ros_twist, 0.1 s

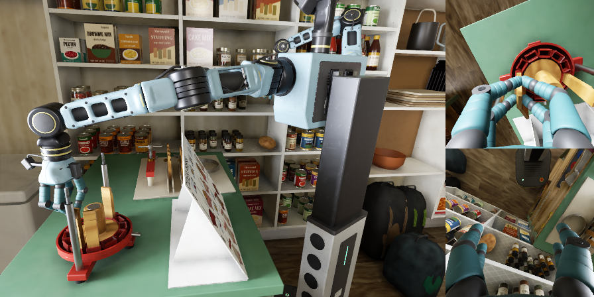R 376 -166 358, 0 0 -100, 0 100 0, 112, tips 19 -66 131, 19 66 131, -19 66 131, -19 -66 131. L 150 787 157, 0 0 -100, 69 -72 0, 0, tips 19 7 126, 19 -2 124, -19 -10 130, -19 9 130. Base. Camera -519 825 507, 76 -57 -31, -59 -81 3

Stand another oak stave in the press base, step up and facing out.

right_twist: {linear: {x: 0.000, y: 0.000, z: 0.000}, angular: {x: 0.00, y: 0.00, z: 0.00}}
right_gripper: {position: 0.112}
right_thumb: {thumb_x: 0.000, thumb_y: 0.000, thumb_z: 0.000}
right_index: {index_x: 0.000, index_y: 0.000, index_z: 0.000}
right_middle: {middle_x: 0.000, middle_y: 0.000, middle_z: 0.000}
right_ring: {ring_x: 0.000, ring_y: 0.000, ring_z: 0.000}
left_twist: {linear: {x: -0.002, y: 0.000, z: -0.010}, angular: {x: 0.00, y: 0.00, z: 0.00}}
left_gripper: {position: 0.000}
left_thumb: {thumb_x: 0.000, thumb_y: 0.065, thumb_z: 0.040}
left_index: {index_x: 0.000, index_y: -0.079, index_z: 0.059}
left_middle: {middle_x: 0.000, middle_y: -0.080, middle_z: 0.070}
left_ring: {ring_x: 0.000, ring_y: 0.079, ring_z: 0.070}
cmd_vel: {linear: {x: 0.000, y: 0.000}, angular: {z: 0.00}}
